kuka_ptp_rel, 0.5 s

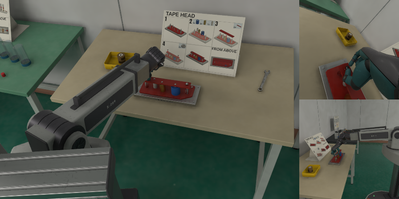R joints 34 81 75 34 -62 -61, 604 -246 89, -1 5 -100, 95 30 0, 0, tips 18 34 104, 19 59 104, 7 33 72, -8 29 66, -18 30 58. Torso joints 693. Base. Camera -508 -346 1058, 70 6 -71, -1 -100 -10

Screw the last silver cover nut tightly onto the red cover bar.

PTP_REL {A1 -0.49, A2 1.47, A3 90.9, A4 0.73, A5 -29.70, A6 -42.37}
GRIP(4.2)
SET_thumb({thumb_x 0.0, thumb_y -1.9, thumb_z 0.5})
SET_index({index_x -0.6, index_y 3.5, index_z 0.6})
SET_middle({middle_x -1.0, middle_y 1.6, middle_z 10.9})
SET_ring({ring_x -0.4, ring_y 1.5, ring_z 8.1})
SET_little({little_x 0.0, little_y 0.1, little_z 10.1})
